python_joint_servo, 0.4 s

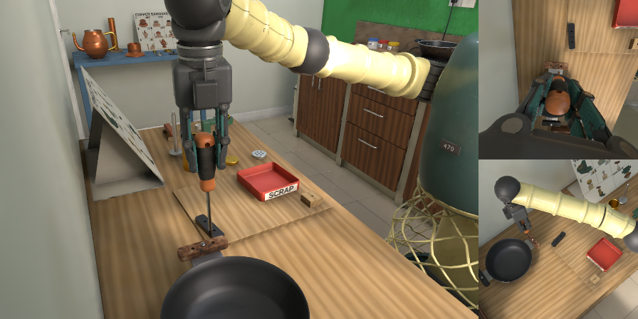R joints 104 0 100 41 91 108 142, 934 90 275, -1 -1 -100, -98 18 1, 31. Torso joints 479. Base. Camera 1088 576 531, -36 -81 -46, -92 40 0
arm.servo_j([1.820, 0.004, 1.753, 0.713, 1.596, 1.891, 2.486])
arm.gripper.move(0.031)
torso.move(0.479)
base.move(0.000, 0.000, 0.000)

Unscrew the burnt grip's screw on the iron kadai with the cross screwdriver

arm.servo_j([1.818, 0.006, 1.750, 0.714, 1.597, 1.888, 2.483])
arm.gripper.move(0.000)
